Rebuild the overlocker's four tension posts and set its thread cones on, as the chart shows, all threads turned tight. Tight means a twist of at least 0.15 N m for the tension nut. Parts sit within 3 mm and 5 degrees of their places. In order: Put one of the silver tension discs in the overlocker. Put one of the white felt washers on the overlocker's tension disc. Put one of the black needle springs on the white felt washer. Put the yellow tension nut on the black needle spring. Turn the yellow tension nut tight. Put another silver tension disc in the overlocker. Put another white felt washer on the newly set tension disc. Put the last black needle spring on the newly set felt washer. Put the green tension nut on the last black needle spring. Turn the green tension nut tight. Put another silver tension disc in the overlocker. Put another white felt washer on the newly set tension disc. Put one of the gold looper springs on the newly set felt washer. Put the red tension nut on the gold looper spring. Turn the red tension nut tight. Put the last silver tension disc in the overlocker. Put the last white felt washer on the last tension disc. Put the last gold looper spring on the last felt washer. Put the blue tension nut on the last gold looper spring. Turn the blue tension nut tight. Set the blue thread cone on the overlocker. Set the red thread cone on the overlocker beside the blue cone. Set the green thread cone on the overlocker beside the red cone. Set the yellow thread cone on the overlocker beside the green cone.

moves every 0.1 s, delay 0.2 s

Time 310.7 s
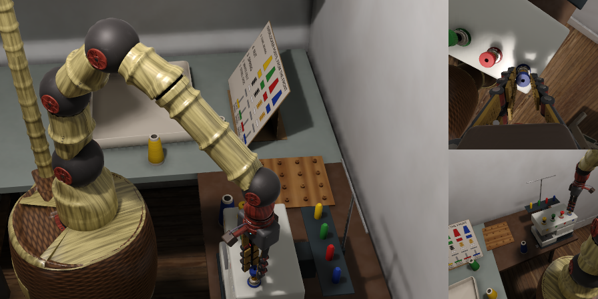C542 R522803483500600500555500416024e446674522

R498500500499561500500
R498500500499561500500
R498500500500560500500
R498500500500560500500
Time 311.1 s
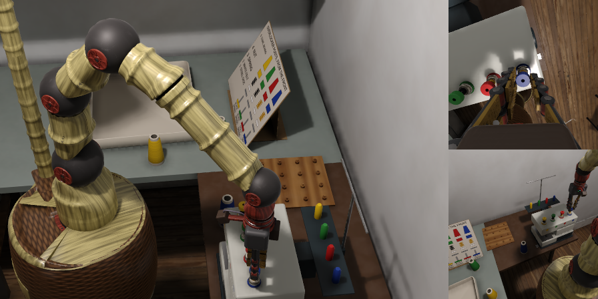C542 R522803483500600500474500403024e446674522

R498500500500560500500
R498500500499560501500
R498500500499561501500
R498500500499561501500
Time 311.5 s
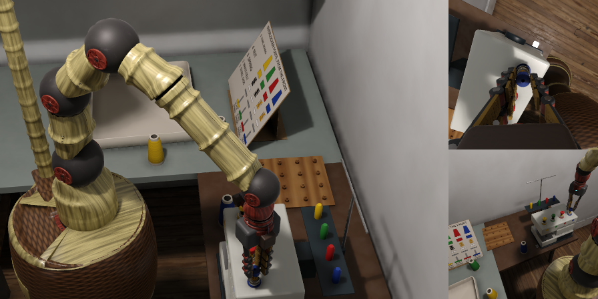C542 R522803482500600500411500454024e446674522

R498500500500560500500
R498500501499560500500
R498500501499560500500
R498500501499561500500
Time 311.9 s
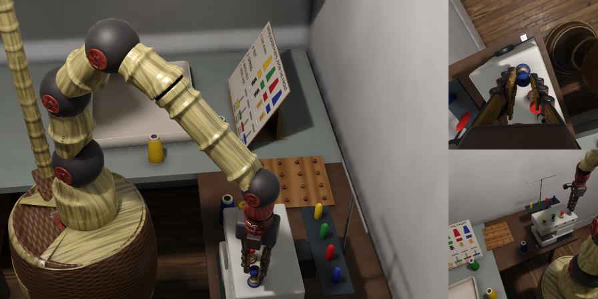C542 R522803482500600501406500535024e446674522

R498500501500561500500
R498500501500560501500
R498500501500560501500
R499500501500557501500
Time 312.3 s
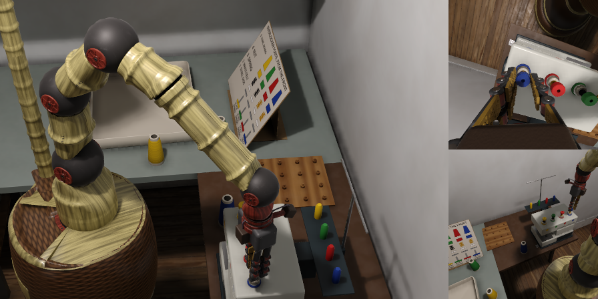C542 R521804483500600500463500593024e446674522

R498500501500537500500
R498500501500516500500
hold
hold
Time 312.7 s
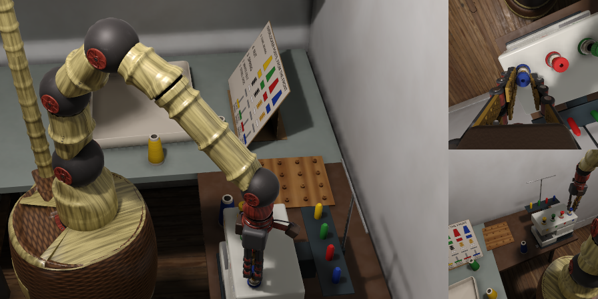C542 R522804483500600500525500597024e446674522

R498500501500500500510
R498500501500500500508
hold
hold
R499498500
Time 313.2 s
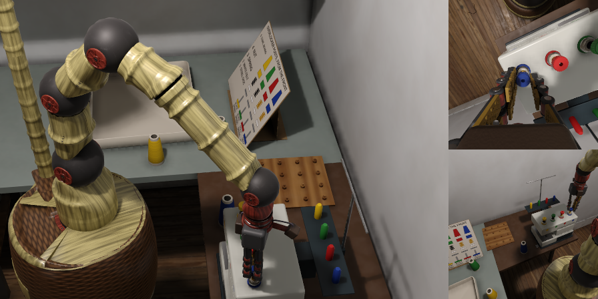C542 R522804483500600500526500597024e446674522

hold
R499497500500496500500
R498498500500477500500
R498498500500455499500
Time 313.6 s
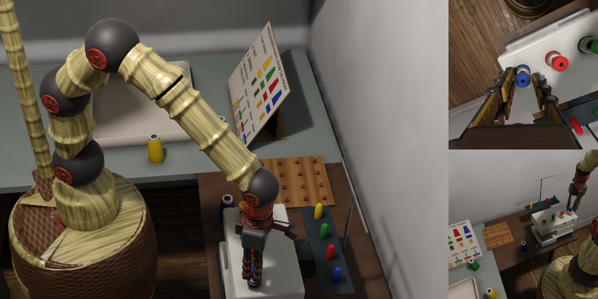C542 R522804483500600500526500597033e446674522

R498499500500443499500
R499498500500441499500
R499498500500441500500
R499498500500441500500
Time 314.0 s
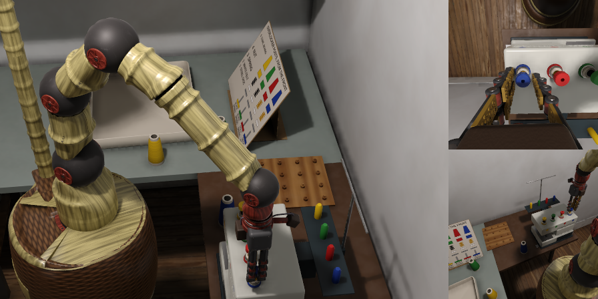C542 R521804483500600500475500597033e446674522

R499499500501440499500
R499499500501440499500
R499498500500440499500
R499498500500441499500
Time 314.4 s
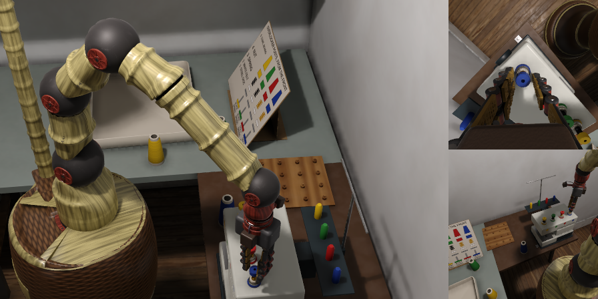C542 R522804483500600500412500547033e446674522

R499498500500441500500
R499499500500441500500
R499499500500440499500
R499498501501440499500
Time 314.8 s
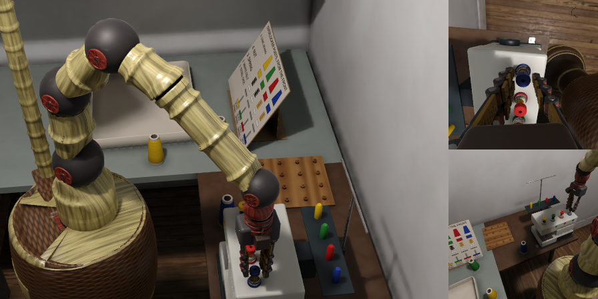C542 R522804482500600500406500467033e446674522

R499498501501440499500
R499498501500441500500
R499499501500441499500
R499498501500441499500
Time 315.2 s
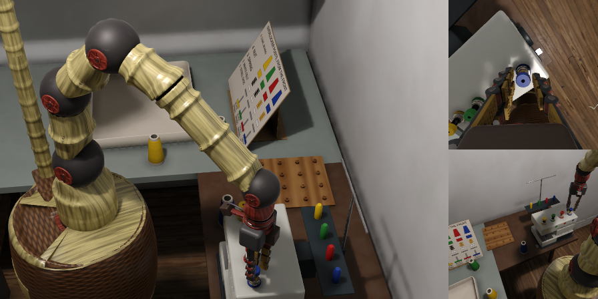C542 R522804483500600501462501407033e446674522

R499498501500440499500
R498498501500440499500
R498499501500440500500
R498499500500441500500
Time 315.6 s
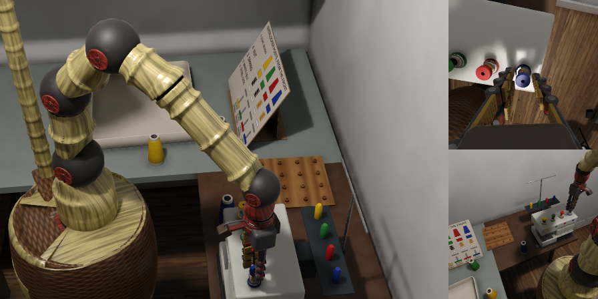C542 R522804483500600500543500410033e446674522

R499498501500441499500
R499498501501441499500
R498498501501440499500
R498498500500440499500
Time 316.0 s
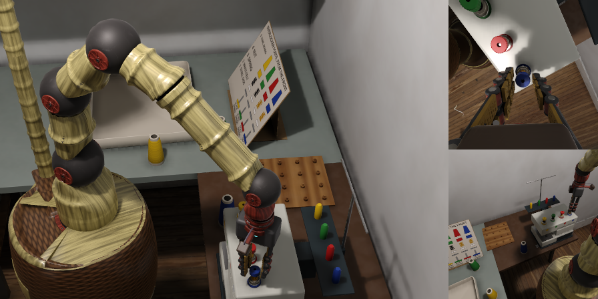C542 R522804483500600500596500471033e446675522

R498498500500441499500
R498498501500445499500
R498499501500464500500
R499499500500485500500
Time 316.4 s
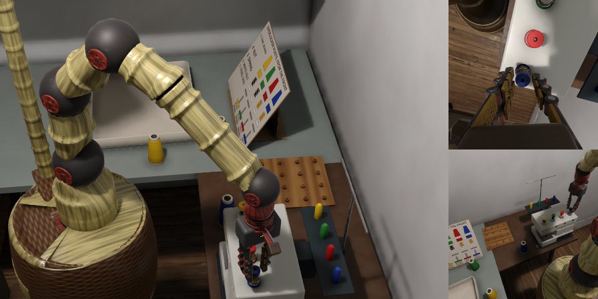C542 R522804483500600500586500551033e446674522

R499498500500497500500
R499498500500500500489
hold
hold
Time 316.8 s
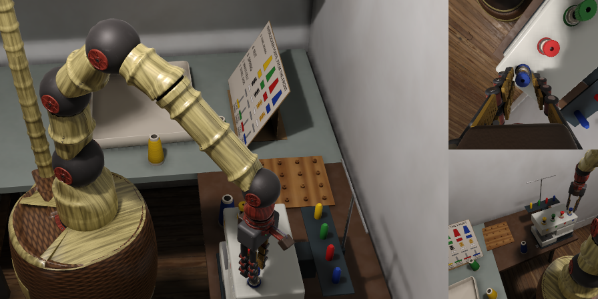C542 R522804483500600500565500576033e446675522

hold
hold
hold
R498498501500504499500
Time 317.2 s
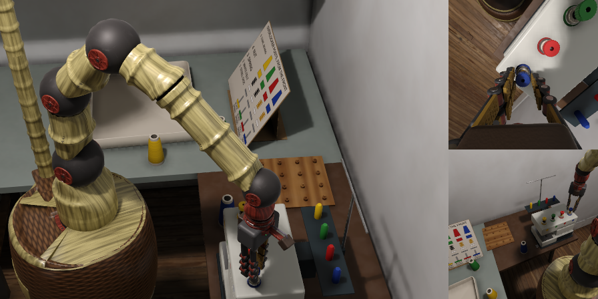C542 R522804483500600500565500576025e446675522

R499498501500523500500
R499498501500544500500
R499498501500556501500
R499498501500560500500
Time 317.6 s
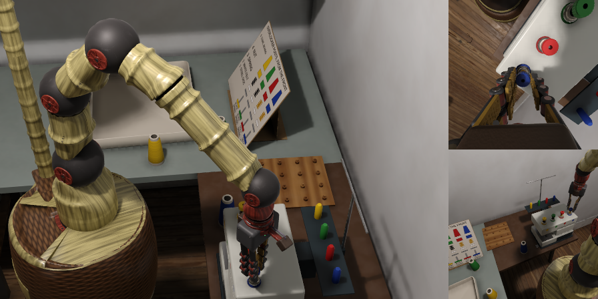C542 R522804483500600500573500568024e446674522

R499498501499560501500
R499498501499560501500
R500498501500559500500
R500498500500559500500
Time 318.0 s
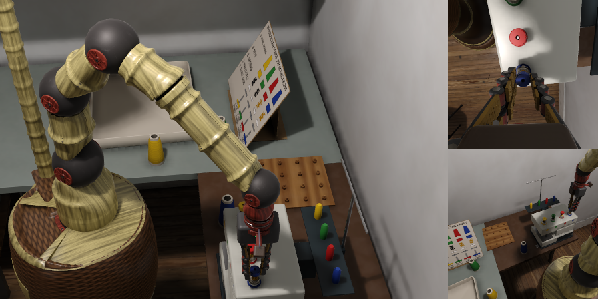C542 R522804483500600500600500494024e446674522

R500498500500560500500
R500498500500560500500
R500498500500560500500
R500498500500560500500
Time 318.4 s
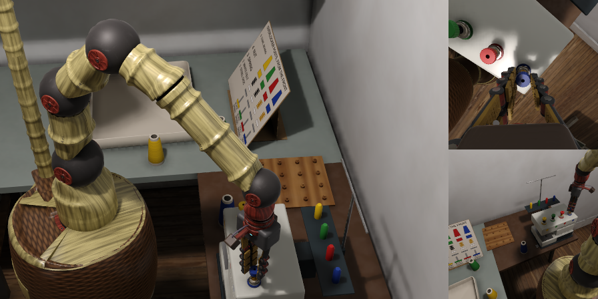C542 R522804483500600500563500422024e446675522

R500498500500560500500
R500498500499559500500
R500498500499559500500
R499498500499560500500
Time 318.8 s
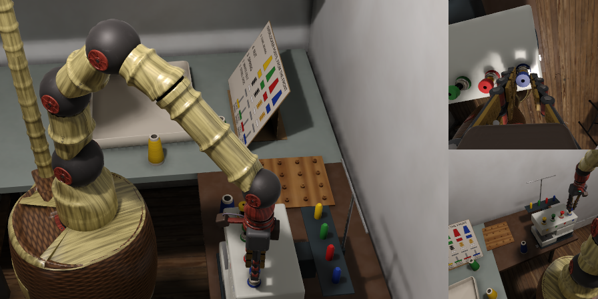C542 R522804483499600500484500401024e447675522

R499498500500560499500
R499498500499560500500
R499498500499559500500
R499498500499559500500
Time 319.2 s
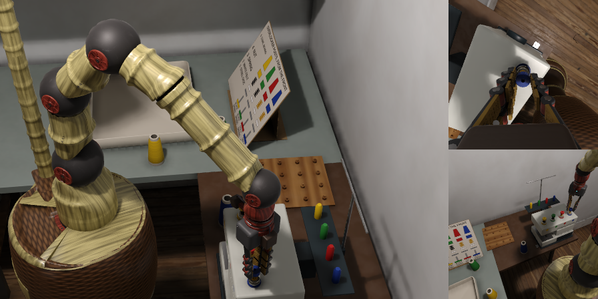C542 R522804483500600500416500446024e446675522

R499498500499560500500
R499498500500560500500
R499498500500560500500
R499498500499560500500
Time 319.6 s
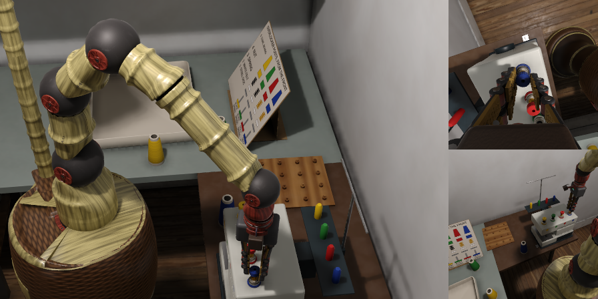C542 R522804483500600500403500525024e446675522

R499498500499559501500
R499498500499559501500
R499498500500560500500
R499498500500556500500
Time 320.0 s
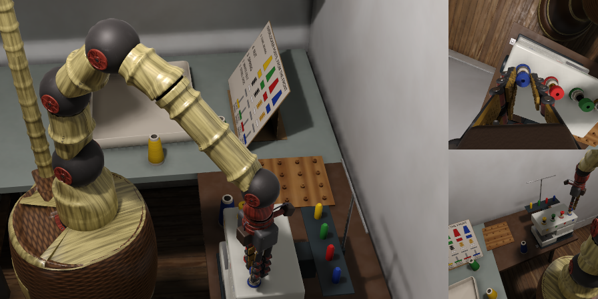C542 R522804483500600500454500589024e446675522

R499498500499537500500
hold
hold
hold
